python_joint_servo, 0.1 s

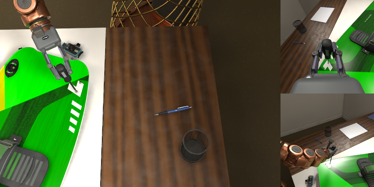R joints -29 20 19 14 51 19 79, 754 308 230, 26 83 -49, 93 -35 -10, 26. Torso joints 616. Camera 954 839 1082, -32 -33 -89, -70 72 -1
arm.servo_j([-0.504, 0.352, 0.329, 0.237, 0.892, 0.340, 1.379])
arm.gripper.move(0.026)
torso.move(0.616)

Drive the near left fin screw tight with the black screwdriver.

arm.servo_j([-0.503, 0.352, 0.328, 0.235, 0.892, 0.341, 1.381])
arm.gripper.move(0.001)
